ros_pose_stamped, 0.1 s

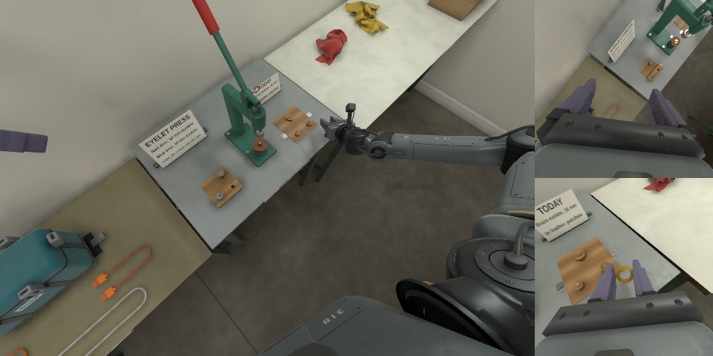R 539 -486 70, 80 -20 -56, -25 -97 0, 31. L 571 249 470, 29 -31 -90, -72 -69 1, 94. Base. Camera 209 -27 750, 32 -18 -93, -48 -88 0
right_pose: {position: {x: 0.5387, y: -0.4858, z: 0.0696}, orientation: {x: 0.877, y: -0.109, z: 0.465, w: 0.059}}
right_gripper: {position: 0.0312}
left_pose: {position: {x: 0.5707, y: 0.2487, z: 0.4700}, orientation: {x: 0.898, y: -0.383, z: 0.199, w: 0.090}}
left_gripper: {position: 0.0940}
base: {forward: 0.0000, left: 0.0000, turn_left: 0.000}

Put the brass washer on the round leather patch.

right_pose: {position: {x: 0.5367, y: -0.4542, z: 0.0865}, orientation: {x: 0.876, y: -0.097, z: 0.469, w: 0.054}}
right_gripper: {position: 0.0286}
left_pose: {position: {x: 0.5709, y: 0.2487, z: 0.4701}, orientation: {x: 0.898, y: -0.383, z: 0.199, w: 0.089}}
base: {forward: 0.0000, left: -0.0001, turn_left: 0.000}
